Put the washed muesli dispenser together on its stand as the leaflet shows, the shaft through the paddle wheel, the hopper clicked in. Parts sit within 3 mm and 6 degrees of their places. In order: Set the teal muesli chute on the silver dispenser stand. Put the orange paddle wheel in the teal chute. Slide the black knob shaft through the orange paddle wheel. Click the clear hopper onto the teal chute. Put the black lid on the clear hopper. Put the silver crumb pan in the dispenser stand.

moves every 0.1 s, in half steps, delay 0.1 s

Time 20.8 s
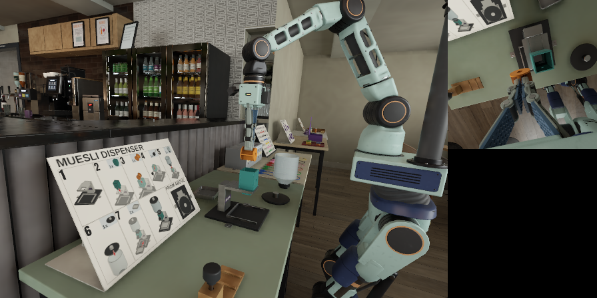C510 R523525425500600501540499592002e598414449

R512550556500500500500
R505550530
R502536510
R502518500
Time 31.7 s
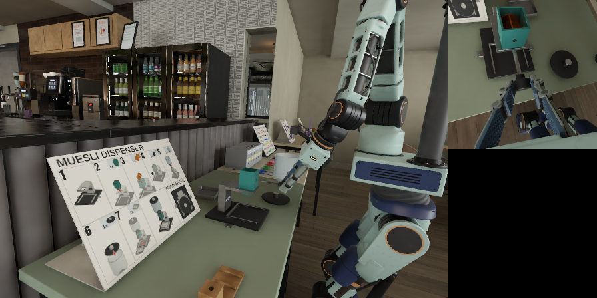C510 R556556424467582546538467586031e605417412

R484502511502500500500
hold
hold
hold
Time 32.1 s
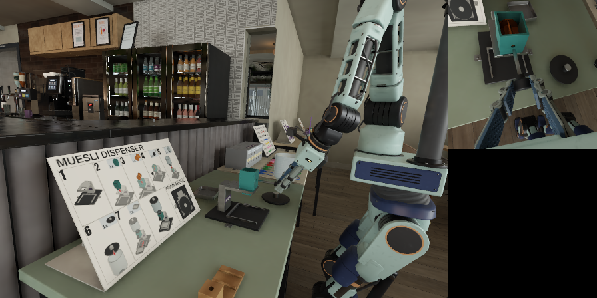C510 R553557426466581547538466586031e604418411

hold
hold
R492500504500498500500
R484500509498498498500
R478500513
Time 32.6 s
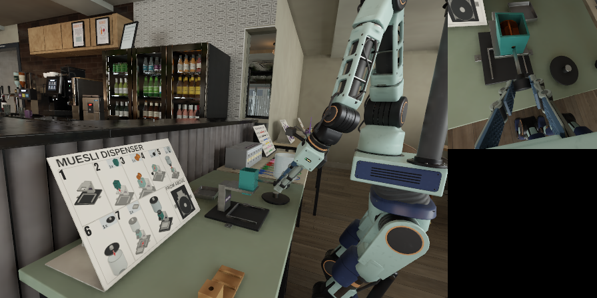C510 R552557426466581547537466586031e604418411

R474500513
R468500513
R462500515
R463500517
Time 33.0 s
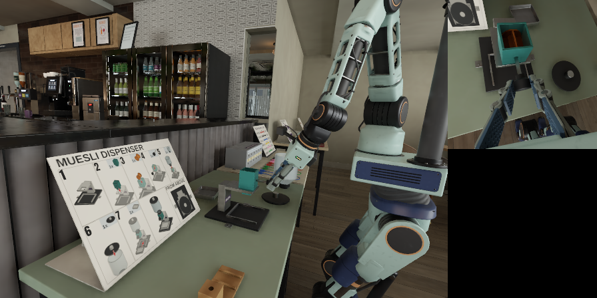C510 R546557429467582546537466587031e601419413

R464500515
R472500513
R478500509
R490500504
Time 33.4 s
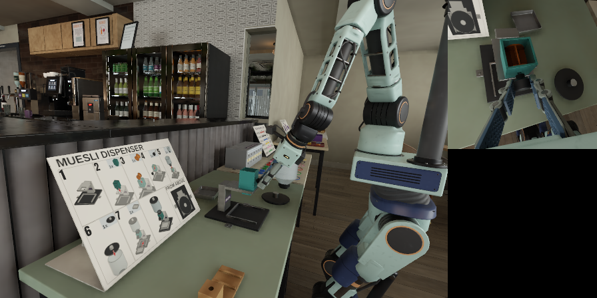C510 R539557432467582546537466587031e598420414

hold
hold
hold
Re494500508
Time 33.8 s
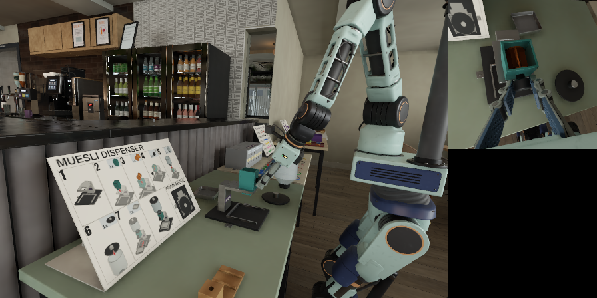C510 R538557433466582546537466587031e597420415

Re489502518
Re489500520
R498500500500500500518e489500520
Re492500512
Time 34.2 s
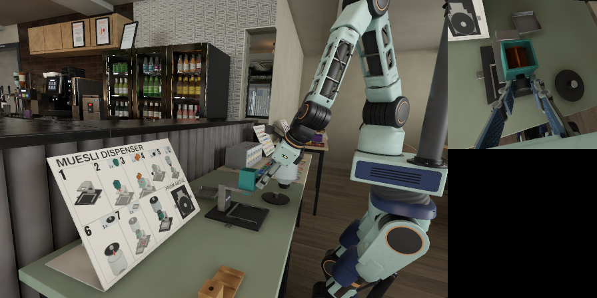C510 R538557433466582546537466587032e595420418

R500498500
R506488492
R514474486
R521458481498500498500
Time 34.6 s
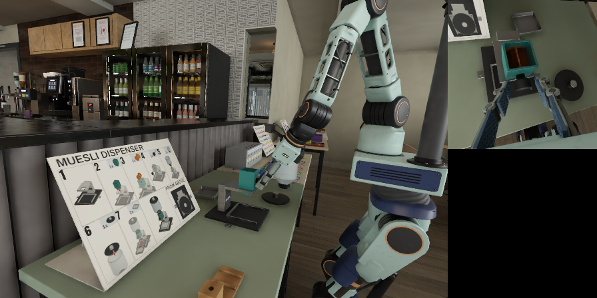C510 R539555432466582546537466587050e595419419

R530446485496500496500
R543444519488502492500
R554448558479506485500
R557460584475506481500
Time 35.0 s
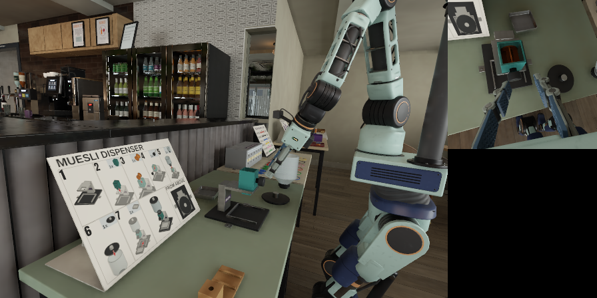C510 R546544432470586541536470588050e607411427

R555468592473506481500
R553474594475506485500
R551476596477504485500
R549478598482504487500
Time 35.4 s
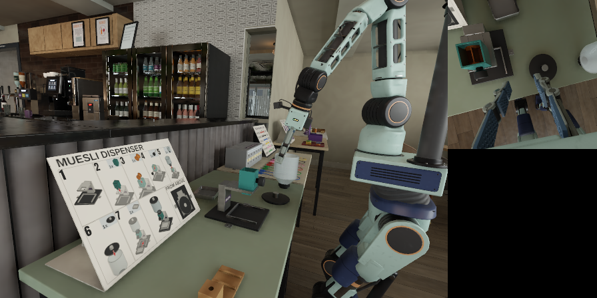C510 R558537453482595525537483591050e626404442

R545480599484504489500
R545482601486502488500
R545484601488502490540
R544486603490502492540
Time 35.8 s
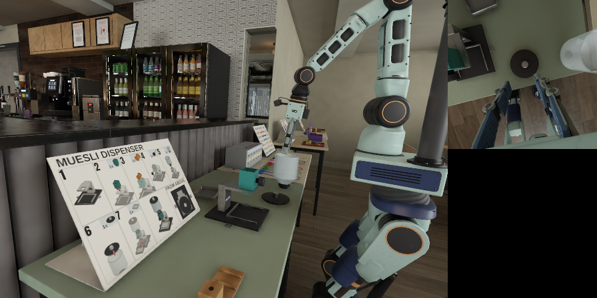C510 R568532475491599512538492592050e635403446

R542486603492500492540
R542490605494500492540
R540492605496502492540
R540494607496502494540
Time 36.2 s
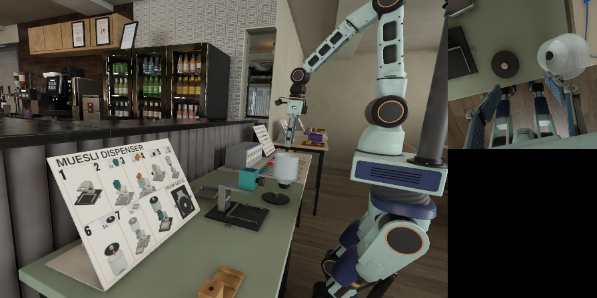C510 R577530497495600505539497592096e633403450

R538500605496500496535
R532512605496500496500
R523530595498500496500
R508560560498502496500
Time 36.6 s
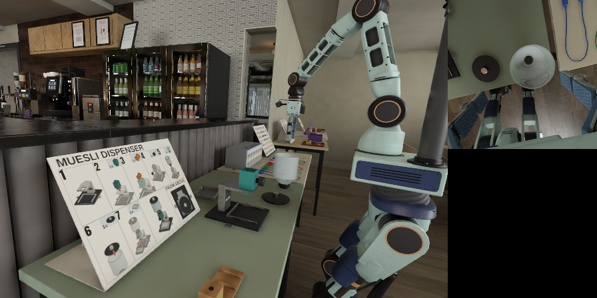C510 R584531520498600501540500592138e624406459

R495582522
R492570500
R496544496
R500522496
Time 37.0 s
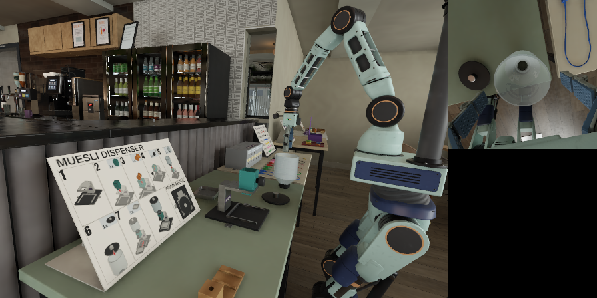C510 R584545525500600499540500591138e612412470

hold
hold
hold
hold
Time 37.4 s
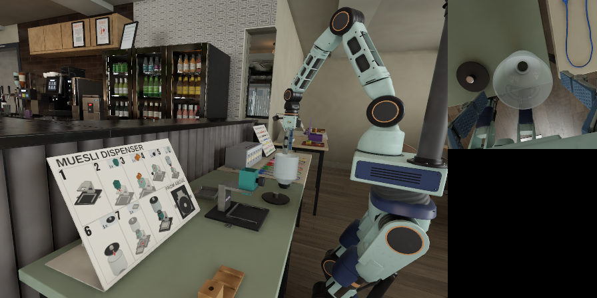C510 R584547525500600500540500592138e611412471

R500510500
R502524500
R502542500
R500554500
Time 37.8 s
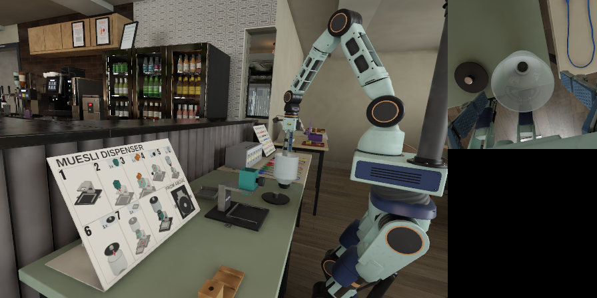C510 R585551525500600500540500591138e610413473

R500562500
R500562500500500500500
R500554500
R500544500
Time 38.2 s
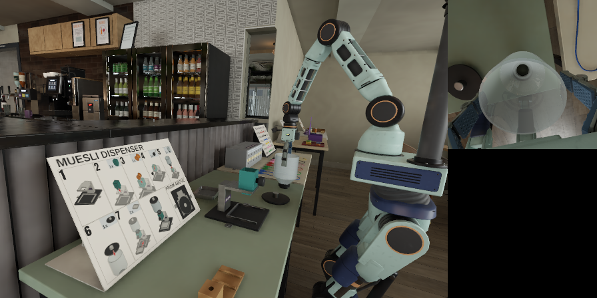C510 R585564525500600500540500592138e604419480

R500530500
R500520500
R500510500
hold
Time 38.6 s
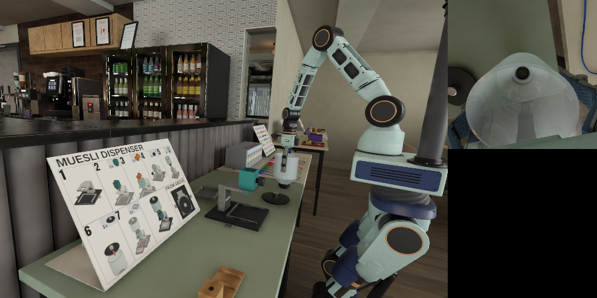C510 R585570525500600500540500592138e601423485

hold
R500498500500500500462
R500500500
hold
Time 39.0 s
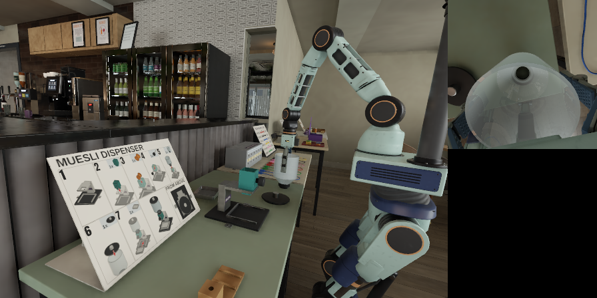C510 R585570525500600500540500592135e601423485

hold
hold
hold
hold
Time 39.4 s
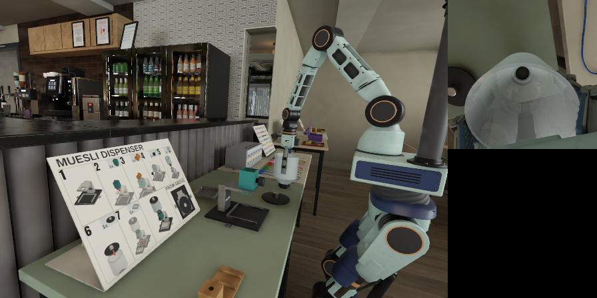C510 R585570525500600500540500592118e601423485

hold
R500486500
R498468498
R492442488
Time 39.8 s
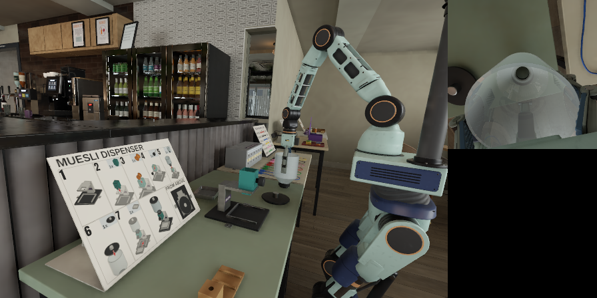C510 R585568525500600500540500592118e602423484

R483422477
R473416459
R462420443
R454426434
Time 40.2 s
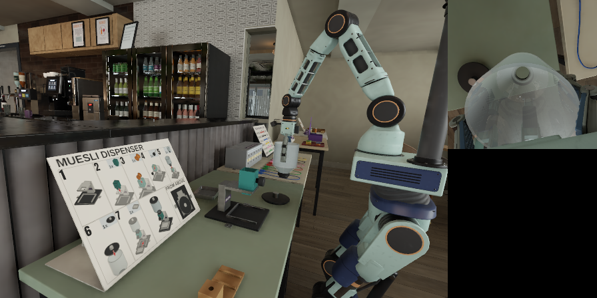C510 R580552518500600500540500591118e607414473

R452432432
R452438430
R450442428
R445444424
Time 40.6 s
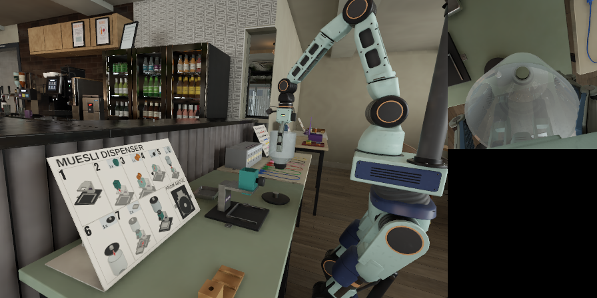C510 R570537503500600501540499591118e615408459

R445446422
R445450420
R443452420
R443456420
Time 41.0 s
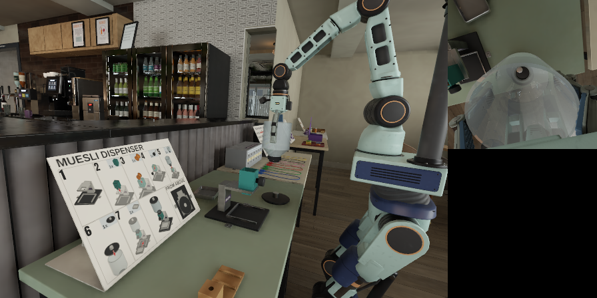C510 R558526486500600500540500591118e621405452

R441458418
R443462416
R441464414
R441470416
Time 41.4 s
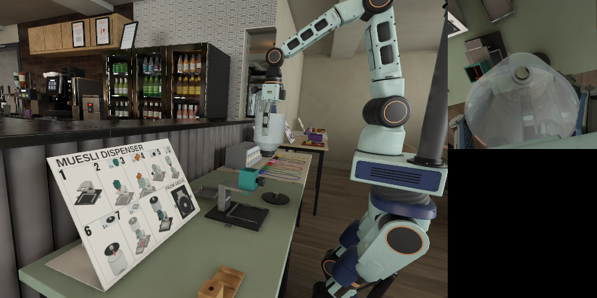C510 R545517468500600500540500591118e620405448

R439476414498498500500
R439486412
R441498414
R450524428
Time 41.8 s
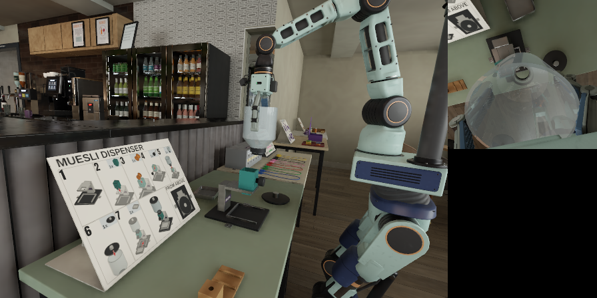C510 R532513449501600500540500592118e613407444

R460546445498500502500e453520478
R479548473
R494536492
R502518502
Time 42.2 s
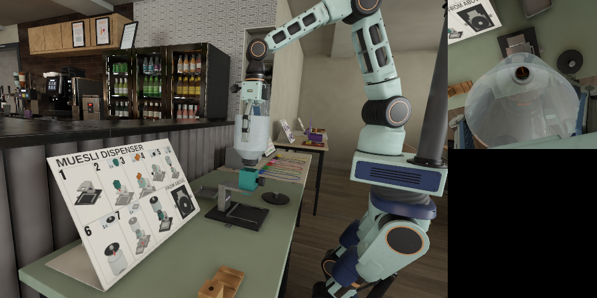C510 R525522439501600499540500592118e604411440

hold
hold
hold
R498500502
R498502502
